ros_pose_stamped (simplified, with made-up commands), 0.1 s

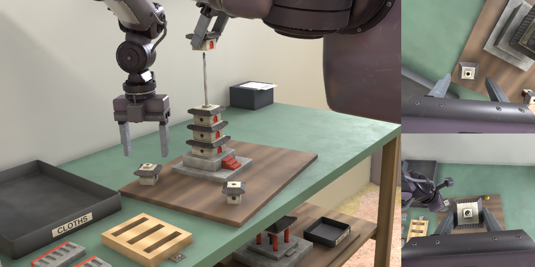R 523 -7 1133, 48 14 -87, 28 -96 0, 58. L 561 145 909, 0 -1 -100, -80 -60 1, 74. Base. Camera -252 654 1249, 74 -60 -31, -64 -76 -5
right_pose: {position: {x: 0.5230, y: -0.0072, z: 1.1332}, orientation: {x: -0.956, y: -0.135, z: -0.257, w: 0.035}}
right_gripper: {position: 0.0578}
left_pose: {position: {x: 0.5613, y: 0.1449, z: 0.9088}, orientation: {x: 0.895, y: -0.446, z: 0.001, w: 0.004}}
left_gripper: {position: 0.0745}
base: {forward: 0.0000, left: 0.0000, turn_left: 0.000}

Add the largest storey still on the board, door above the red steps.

right_pose: {position: {x: 0.5231, y: -0.0076, z: 1.1275}, orientation: {x: -0.956, y: -0.135, z: -0.257, w: 0.035}}
right_gripper: {position: 0.0519}
left_pose: {position: {x: 0.5613, y: 0.1448, z: 0.9088}, orientation: {x: 0.895, y: -0.446, z: 0.002, w: 0.004}}
